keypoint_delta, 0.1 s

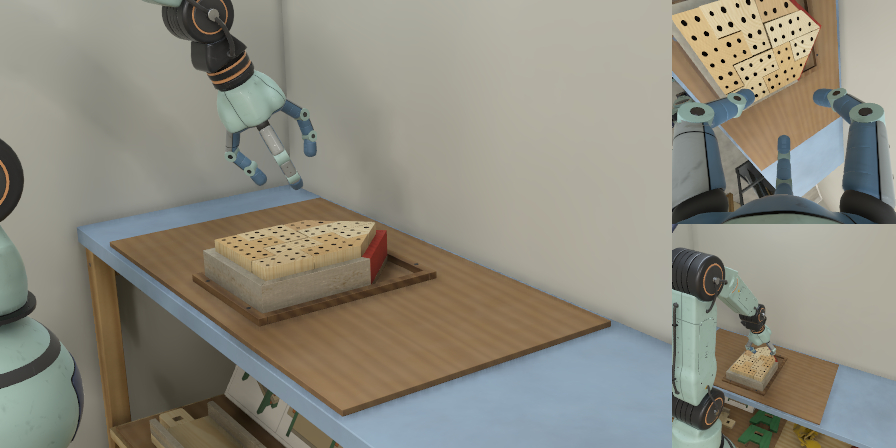R -82 366 1405, 40 89 23, 89 -32 -33, 74, tips 0 -45 146, 39 23 147, -39 22 146. Base. Camera 576, -1 31 95, 100 4 0

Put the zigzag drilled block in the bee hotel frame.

R490469494522492517522475510t500500500i501500500m499500500 B500500500
